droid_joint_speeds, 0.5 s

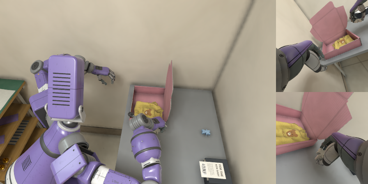R joints 148 62 -94 132 66 -81 74, 504 -184 108, 8 -1 -100, 100 -3 8, 41, tips 15 18 124, 21 74 125, 4 74 125, -13 67 121. L joints 129 91 -64 138 89 -60 27, 442 227 163, 25 -13 -96, -85 44 -28, 29, tips 15 -25 124, 21 -69 126, 4 -69 125, -13 -70 122. Torso joints 240. Base. Camera 119 -565 1002, 38 55 -74, 83 -56 1

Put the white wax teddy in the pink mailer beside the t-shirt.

[-0.05, -0.73, -0.01, -0.37, -0.06, -0.20, 0.47, 0.72, 0.000, 0.000, 0.000, 0.000, 0.000, 0.000, 0.000, 0.000, 0.000, 0.000, 0.000, 0.000, 0.00, 0.00, 0.00, 0.00, 0.00, 0.01, 0.00, 0.69, 0.000, 0.000, 0.000, 0.000, 0.000, 0.000, 0.000, 0.000, 0.000, 0.000, 0.000, 0.000, 0.002, 0.000, 0.000, 0.000]
